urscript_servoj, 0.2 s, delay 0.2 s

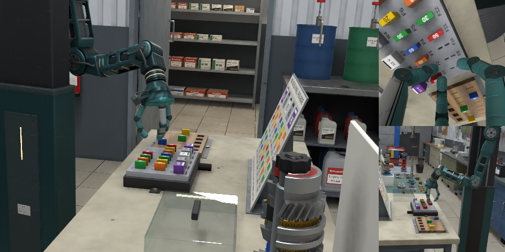R joints 101 5 104 -21 -75 -143, -24 -370 107, 4 -3 -100, 74 67 1, 29, tips 0 -16 153, 32 19 152, -13 8 153. Torso joints 812. Base. Camera -1278 -896 480, 92 31 -25, 33 -94 5
servoj([1.7610, 0.0821, 1.8111, -0.3704, -1.3125, -2.4900])
rq_move(206)
set_thumb([0.000, -0.016, 0.153])
set_index([0.032, 0.019, 0.152])
set_middle([-0.013, 0.008, 0.153])
set_torso([0.812])
set_base([0.000, 0.000, 0.0000])

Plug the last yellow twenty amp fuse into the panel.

servoj([1.4352, 0.0651, 1.8303, -0.5320, -1.4595, -2.2151])
set_middle([-0.014, 0.008, 0.153])
set_base([0.000, 0.000, 0.0003])
